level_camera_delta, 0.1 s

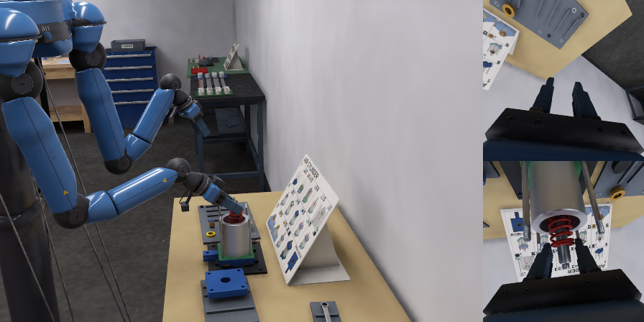R -41 653 1486, 72 64 25, -32 0 95, 42. L -162 511 1860, 43 86 29, -56 0 83, 36. Base. Camera 843, -1 32 95, 100 3 0

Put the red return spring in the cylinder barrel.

R497501501500500500496 L500500500 B500500500
